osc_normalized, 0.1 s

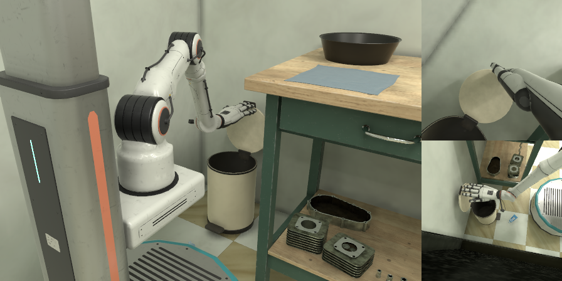R 858 211 501, 59 -1 -81, 81 1 58, 40, tips 79 148 106, 38 200 142, 6 217 145, -25 206 138, -56 172 125. Camera -558 -648 1173, 75 53 -40, 58 -82 0

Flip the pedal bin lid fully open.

[-0.070, 0.002, -0.008, 0.000, 0.000, 0.000, 0.41, 0.000, 0.000, 0.000, 0.000, 0.000, 0.000, 0.000, 0.000, 0.000, 0.000, 0.000, 0.000, 0.000, 0.000, 0.000]
